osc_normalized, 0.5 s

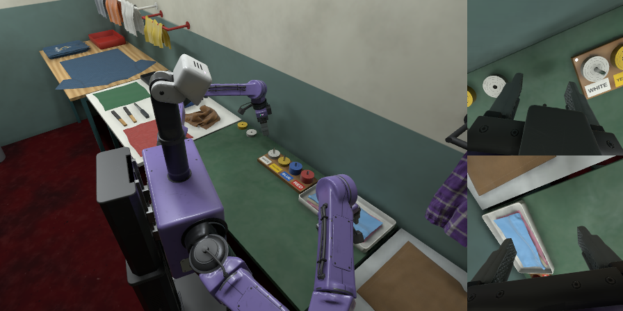R 442 -244 184, 33 9 -94, -94 -9 -34, 93. L 516 410 104, 20 -7 -98, -29 -96 0, 66. Base. Camera -2 -633 887, 25 73 -63, 94 -35 -3

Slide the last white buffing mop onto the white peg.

[0.000, 0.000, 0.000, 0.000, 0.000, 0.000, -0.97, -0.076, 0.474, -0.200, 0.004, -0.009, 0.126, -0.40, 0.000, 0.000, 0.000]
